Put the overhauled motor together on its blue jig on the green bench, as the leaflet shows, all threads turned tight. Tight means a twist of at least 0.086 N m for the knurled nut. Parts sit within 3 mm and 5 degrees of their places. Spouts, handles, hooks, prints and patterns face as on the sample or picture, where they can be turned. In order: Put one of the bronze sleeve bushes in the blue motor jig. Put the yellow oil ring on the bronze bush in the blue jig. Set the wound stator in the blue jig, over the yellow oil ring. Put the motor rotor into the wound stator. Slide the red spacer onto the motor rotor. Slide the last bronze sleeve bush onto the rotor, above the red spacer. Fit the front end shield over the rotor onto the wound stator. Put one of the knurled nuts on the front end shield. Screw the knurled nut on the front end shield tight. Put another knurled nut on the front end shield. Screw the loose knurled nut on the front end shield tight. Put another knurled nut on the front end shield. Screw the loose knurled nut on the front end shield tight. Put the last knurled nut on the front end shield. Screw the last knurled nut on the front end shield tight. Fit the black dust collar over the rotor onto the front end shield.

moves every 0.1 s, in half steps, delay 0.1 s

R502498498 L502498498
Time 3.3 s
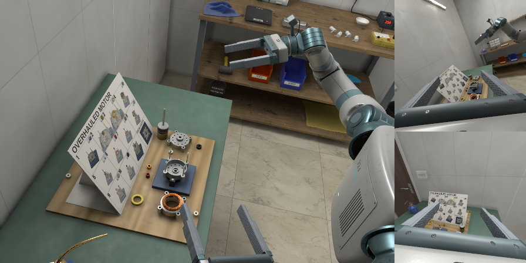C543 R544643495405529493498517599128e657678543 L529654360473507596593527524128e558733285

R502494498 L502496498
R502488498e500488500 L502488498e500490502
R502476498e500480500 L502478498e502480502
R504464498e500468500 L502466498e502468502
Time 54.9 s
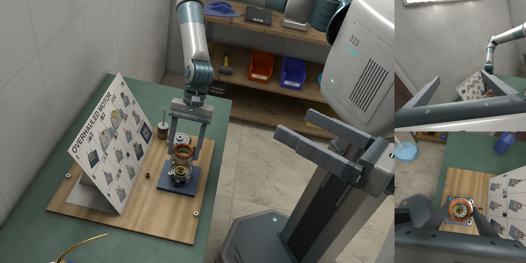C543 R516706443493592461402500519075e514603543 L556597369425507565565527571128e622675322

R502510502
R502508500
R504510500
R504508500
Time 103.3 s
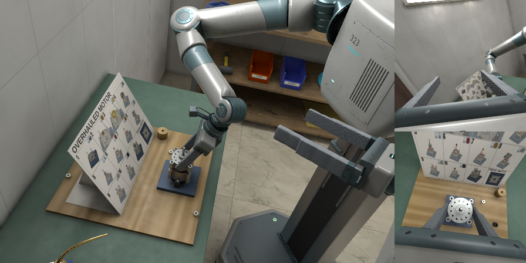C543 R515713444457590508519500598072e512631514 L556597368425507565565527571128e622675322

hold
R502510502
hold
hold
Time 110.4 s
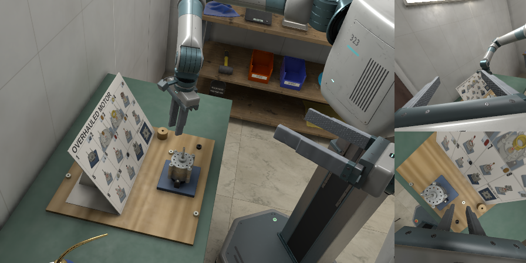C543 R508704470496600497444500583035e520611552 L556597369425507565565527571128e622675322

R500596518505486493500
R501606508e496552474
R502594502e496546474
R502570502e498536480
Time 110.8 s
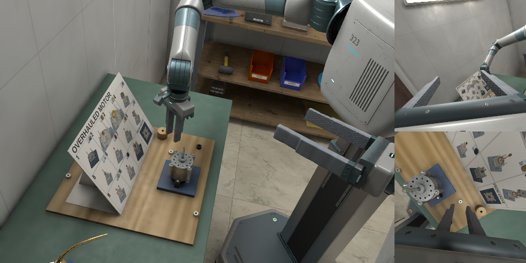C543 R507720473501600500437500578035e520618549 L556597369425507565565527571128e622675322

R502538500e499520488
hold
hold
hold
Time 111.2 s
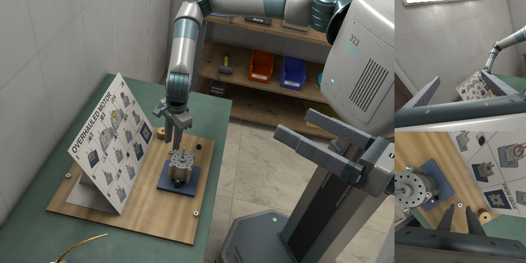C543 R507727473501600500437500578035e520621548 L556597369425507565565527571128e622675322

hold
R500512500500500500489
R500524500
R502536500
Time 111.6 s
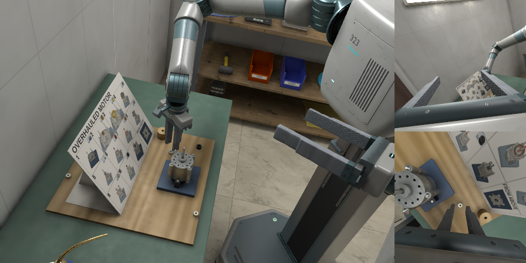C543 R507729473501600500437500578024e520622548 L556597369425507565565527571128e622675322

R500538500498500502500
R502534500
R502528500
hold
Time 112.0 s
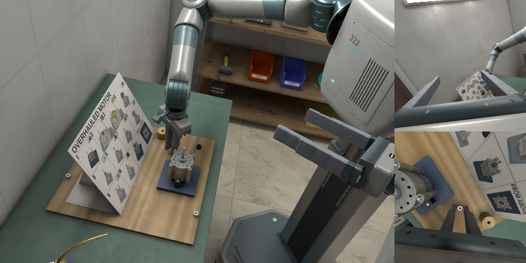C543 R507735473500600500437500578024e520625546 L556597369425507565565527571128e622675322

hold
hold
hold
R502498502500500500476
hold
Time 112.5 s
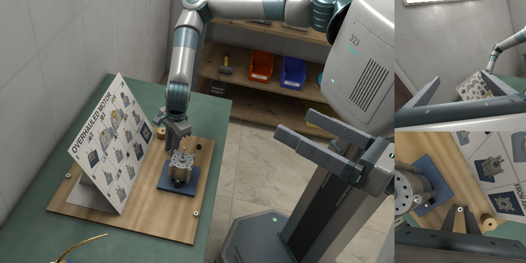C543 R507736473500600500437500578019e520626546 L556597369425507565565527571128e622675322

hold
hold
R502490500
R502474498500498500500
R502448496500482500500
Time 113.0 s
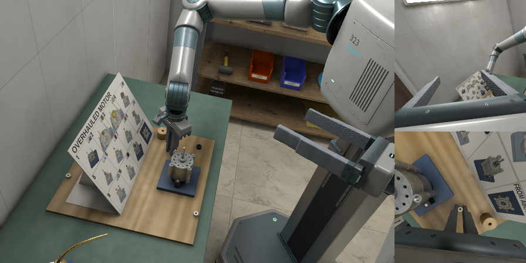C543 R507735473500600500437500578014e520625547 L556597369425507565565527571128e622675322

R503422490500456500500e488452501
R505412484500424500500e481438492
R506414477502396500500
R506428473502378500500
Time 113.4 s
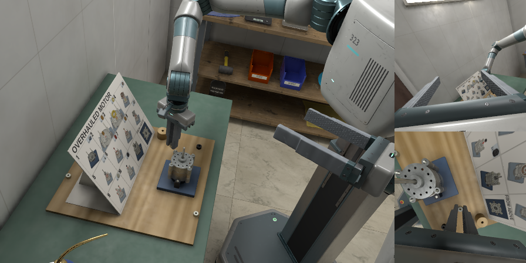C543 R507722471500600500413500550014e518616547 L556597369425507565565527571128e622675322

R505442471502372500500
R505454471500370498500e481462470
R507462471500368498500e481462468
R507468471500368498500e481460468
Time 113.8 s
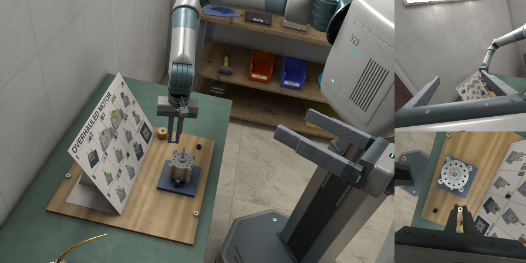C543 R508713466500600500403500476014e515609543 L556597369425507565565527571128e622675322

R507470471500368500500
R505474471500368500500
R505474471500368500500
R505476471500368500500e484468461
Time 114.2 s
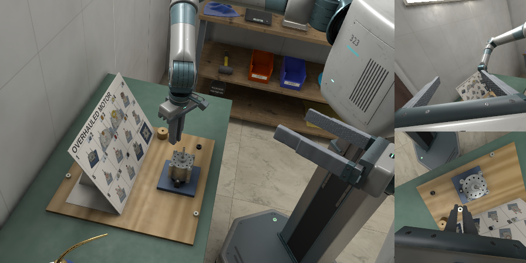C543 R509709461500600500448500415014e512604537 L556597369425507565565527571128e622675322

R505476471500368500500
R505478471500368500500
R508480473500370500500
R506484475500378500500e489480467
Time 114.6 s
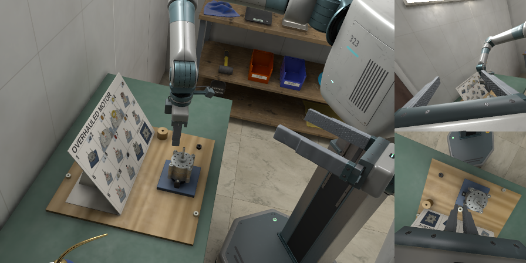C543 R510705456500600500522500403014e510599532 L556597369425507565565527571128e621675322

R506490479500394500500e491480467
R505500484500420500500
R503512490500450500500
R502516496500474500500
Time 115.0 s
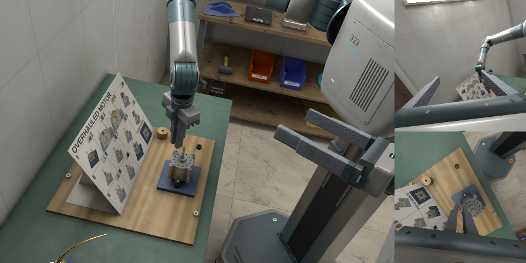C543 R510705453500600500568500427014e509596527 L556597369425507565565527571128e622675322

hold
hold
hold
hold
R504504502
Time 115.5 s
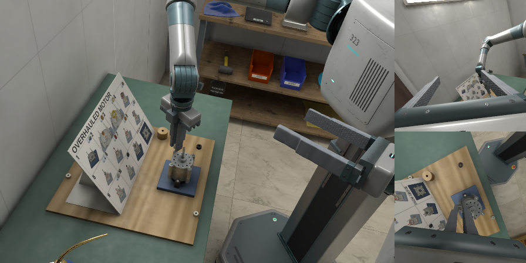C543 R510706452500600500571500430014e509597527 L556597369425507565565527571128e622675322

R502510502
R502514502
R502516502
R502516500
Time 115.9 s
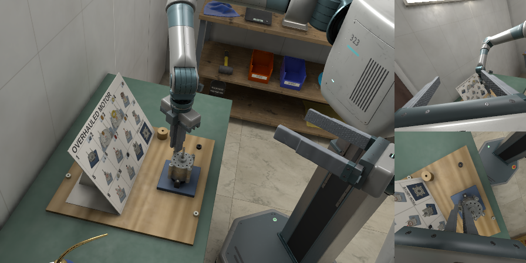C543 R510708453501600500571500430014e509599526 L556597369425507565565527571128e622675322

R502514500
R502508500
hold
hold
hold
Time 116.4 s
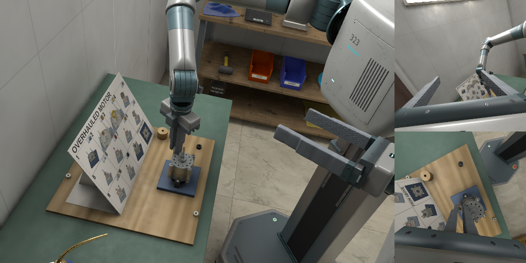C543 R510710453500600500571500430014e509600526 L556597369425507565565527571128e622675322

R504504500498548502500
R504504500498594502500
R504504500498632502500e503524508
R504504500498644500500
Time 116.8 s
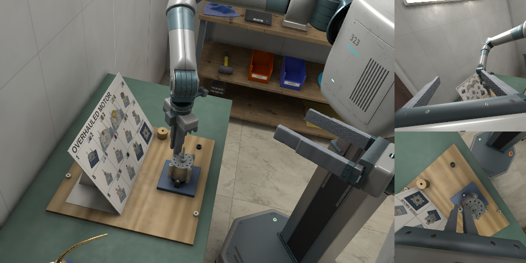C543 R510710453499600500537500407014e509602527 L556597369425507565565527571128e622675322

R504504500498646500500
R504504500498646500500
R504504500498646500500e505526508
R504504500498648500500
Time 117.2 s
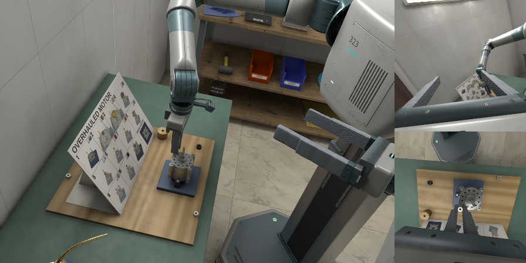C543 R510710453500600501454500411014e510606529 L556597369425507565565527571128e621675321

R504504500498648500500
R504504500498648500500
R504504500498648500500e507530509
R504504500498648502500
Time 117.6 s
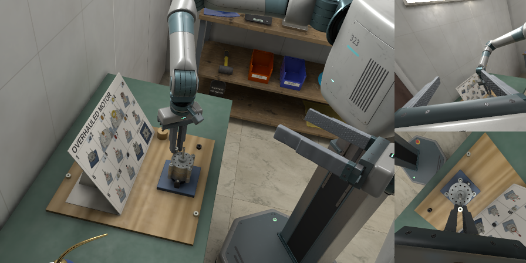C543 R510710453500600500403500477014e511610531 L556597369425507565565527571128e622675322

R504504500498646502500
R504504500498646502500e507528507
R502504500498646500500
R502504500498648500500
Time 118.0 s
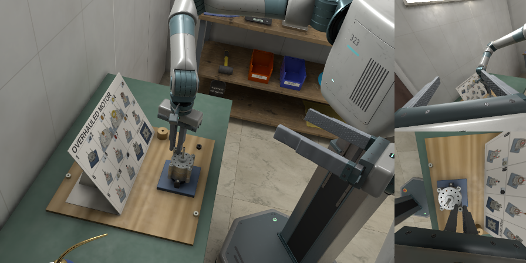C543 R510710453500600500418500558014e512614533 L556597369425507565565527571128e622675322

R502504500498648500500
R502504500500648500500e509532507
R502504500498648500500
R502504500498648500500e508528503
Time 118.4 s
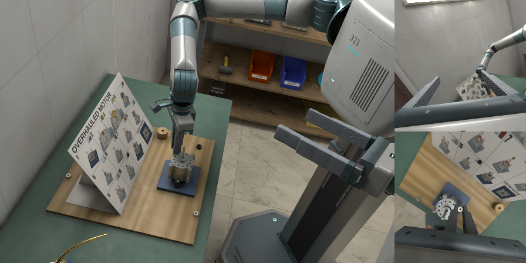C543 R510710453500600500491500600014e514619534 L556597369425507565565527571128e622675322

R502504500498648500500
R502504500500646500500
R502504500500646502500e508530503
R502504500500640502500
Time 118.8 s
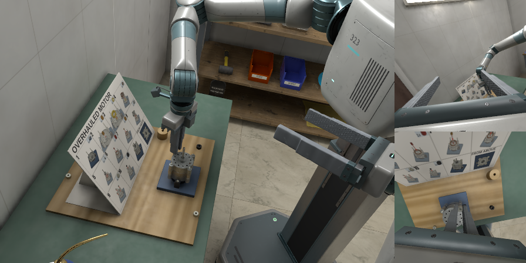C543 R510710453500600500569500572014e515624535 L556597369425507565565527571128e622675322

R502504500500600502500
R502504500498554500500
hold
hold
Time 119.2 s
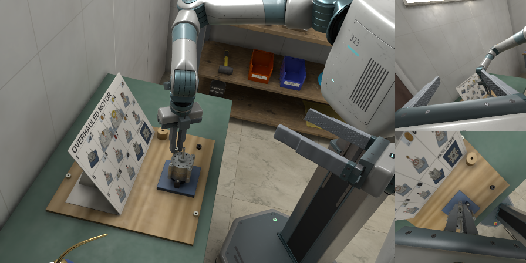C543 R510710453500600500593500536014e516626536 L556597369425507565565527571128e622675322

hold
R502498500500500500500
hold
hold
hold
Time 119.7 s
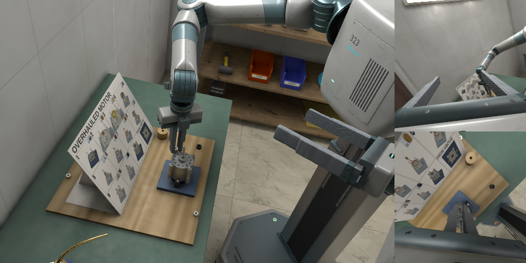C543 R510710453500600500593500536014e516626536 L556597369425507565565527571128e622675322

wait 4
R502498500500492500510
R502500500500454500509
R502502500500408500500
R502504502500374500500e491478495
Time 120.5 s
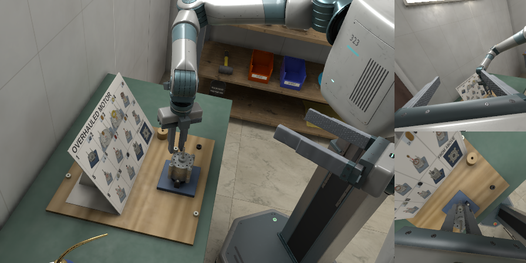C543 R510710452500600500587500549023e516626535 L556597369425507565565527571128e622675322

R502502502500358500500
R502500502500354500500
R502498502500354500500e491474495
R502498502500354500500
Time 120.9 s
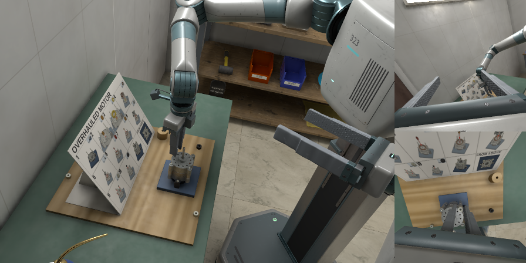C543 R510711453500600500524500597023e514621534 L556597369425507565565527571128e622675322

R502498502500354500500e491472493
R502498500500354500500
R502498500500354500500e491472491
R502498500500356500500
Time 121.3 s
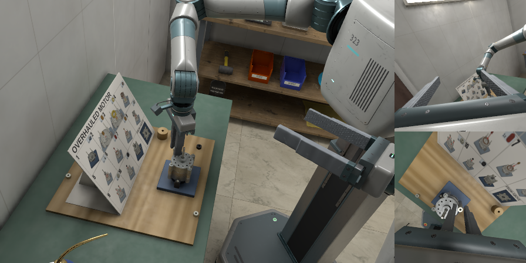C543 R510711453500600500443500582023e513617533 L556597369425507565565527571128e622675322

R502498502500354500500
R502498502500354500500e491470489
R502498500500354500500
R502498500500354500500
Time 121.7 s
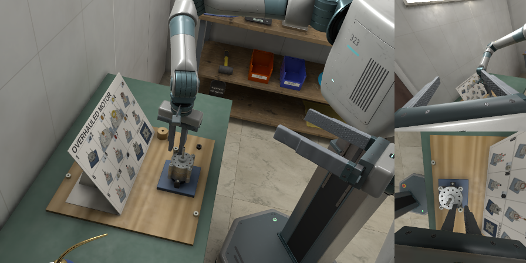C543 R510711453500600500401500510023e511612532 L556597369425507565565527571128e622675322

R502498502502356500500
R502498502502354500500e493474487
R502498502500354500500
R502498502500354500500
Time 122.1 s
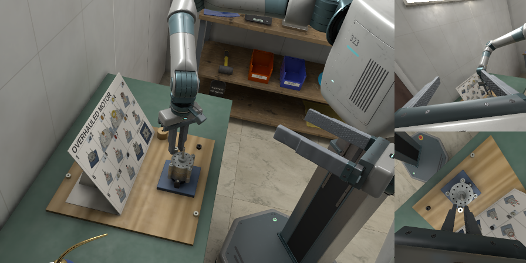C543 R510711453500600500427500432023e510608530 L556597369425507565565527571128e622675322

R502498502500354500500e495478484
R502498500502354500500
R500498500502354500500
R502498500502356500500e492474483
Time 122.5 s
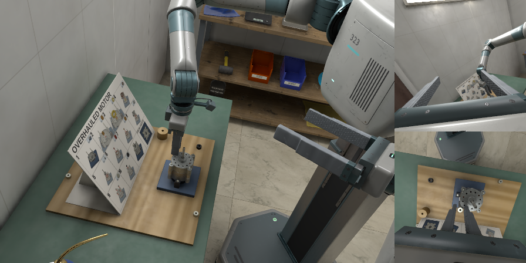C543 R510711452500600500504500400023e509604528 L556597369425507565565527571128e622675322

R502498502500364500500 Le496502498
R502498502500402500500
hold
R502500502500482500500
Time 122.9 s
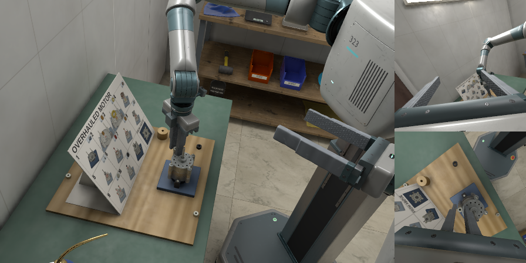C543 R510711452500600500568500427023e509600526 L556597368425507565565527571128e622675322

hold
hold
hold
R502498502500548500489
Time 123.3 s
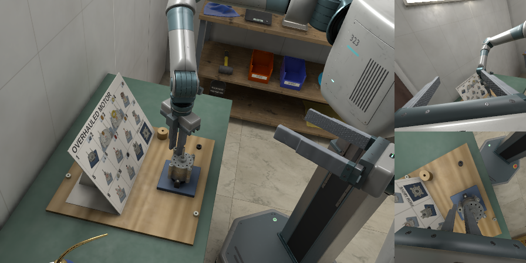C543 R510711453500600500571500430023e509600526 L556597369425507565565527571128e622675322

R502498502500596500500
R504498500500632500500
R504498500500642500500
R504498500500644500500e503522510
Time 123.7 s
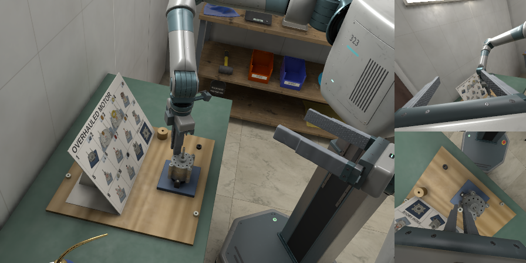C543 R510711453500600500516500401015e509604528 L556597369425507565565527571128e622675322

R504498500498646500500
R504498500498646500500
R504498500498646500500
R504498500498646500500e507526511
